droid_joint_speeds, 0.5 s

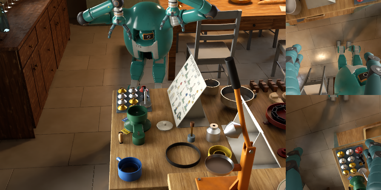R joints 116 58 -47 109 110 -115 -6, 422 -118 1056, 0 0 -100, 0 100 0, 126, tips 0 -75 146, 12 74 147, -12 74 147. L joints 125 82 -51 115 -55 115 -17, 375 230 1114, 0 0 -100, 0 -100 0, 126, tips 0 75 145, 12 -74 147, -12 -74 147. Torso joints 387. Base. Camera 2507 417 1871, -85 -16 -51, -17 98 -2

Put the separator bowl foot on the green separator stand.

[0.00, 0.00, 0.00, 0.00, 0.00, 0.00, 0.00, 0.00, 0.000, 0.000, 0.000, 0.000, 0.000, 0.000, 0.000, 0.000, 0.000, 0.00, 0.00, 0.00, 0.00, 0.00, 0.00, 0.00, 0.00, 0.000, 0.000, 0.000, 0.000, 0.000, 0.000, 0.000, 0.000, 0.000, 0.000, 0.015, -0.069, 0.126]
